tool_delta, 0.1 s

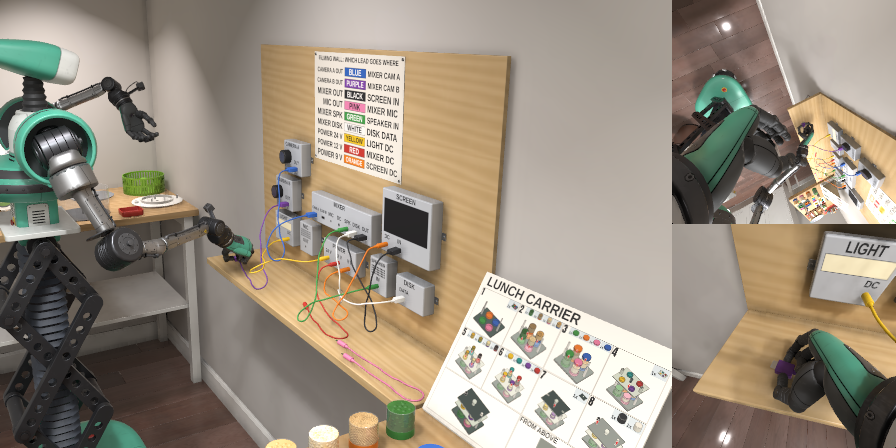R -316 717 2067, -21 85 48, 91 0 42, 7, tips 17 31 106, 18 63 109, 7 45 62, -11 44 55, -23 42 51. L -617 329 2300, 78 21 -59, 5 -96 -27, 20, tips 15 -29 124, 21 -64 125, 4 -65 125, -12 -65 122, -28 -67 109. Base. Camera 737, 0 28 96, 100 -1 0

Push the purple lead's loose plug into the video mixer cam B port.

R492499514500500500493t502512494i502487493m500500500r500500500l500500500 L500500500500500500501t500500500i500500500m500500500r500500500l500500500 B500500500
